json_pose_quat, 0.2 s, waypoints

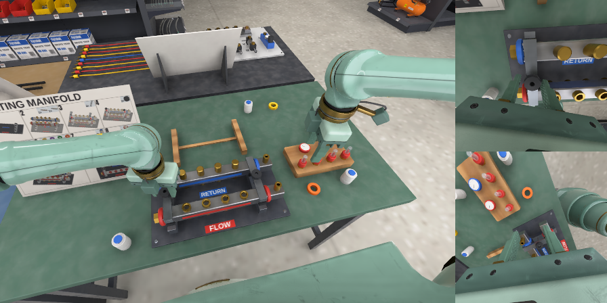R 371 -302 221, 1 0 -100, -97 26 -1, 48. L 401 97 102, 0 -1 -100, -28 -96 1, 41. Base. Camera 106 -17 630, 59 -14 -79, -23 -97 0
{"right": {"position": [0.371, -0.302, 0.221], "rotation": [0.005, -0.608, 0.794, -0.002], "gripper": 0.048}, "left": {"position": [0.401, 0.097, 0.102], "rotation": [0.003, 0.990, -0.143, 0.000], "gripper": 0.041}, "base": [0.000, 0.000, 0.000]}

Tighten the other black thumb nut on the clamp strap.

{"right": {"position": [0.372, -0.302, 0.221], "rotation": [0.006, -0.609, 0.793, -0.001]}, "left": {"position": [0.401, 0.096, 0.103], "rotation": [0.003, 0.996, 0.092, 0.001]}}
